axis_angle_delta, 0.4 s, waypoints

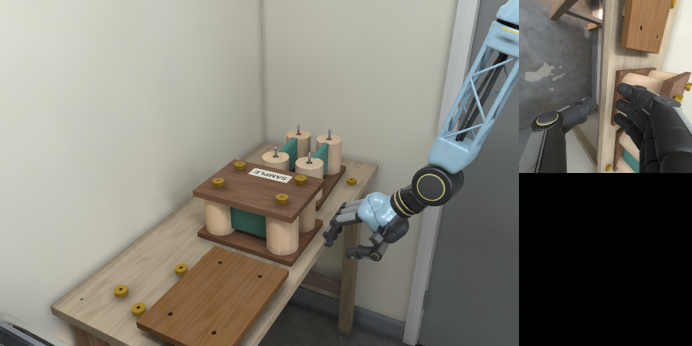R 711 -128 91, 64 -17 -75, 73 -18 66, 34, tips 0 -30 175, 30 28 178, 0 27 178, -30 27 178. Base. Camera 671 784 754, 23 -85 -47, -97 -24 -3

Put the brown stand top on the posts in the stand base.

position: 7.6 13.2 -2.9; rotation: -0.25 -0.97 -0.01 12.4; thumb: 0.0 -0.1 0.0; index: 0.0 0.0 0.0; middle: 0.0 0.0 0.0; ring: 0.0 0.1 0.0
base: 0.0 0.0 0.0
